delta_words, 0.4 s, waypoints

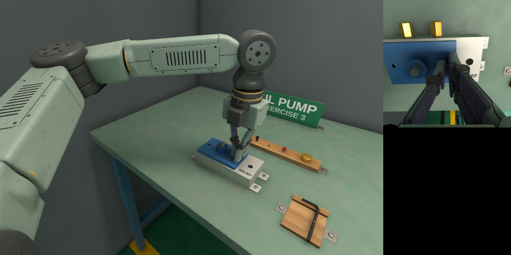R 117 309 384, 0 100 0, 74 0 -67, 4. Camera 373, 0 52 85, 100 1 0

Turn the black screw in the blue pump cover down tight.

R right 2 away 1 cw 48 close 4
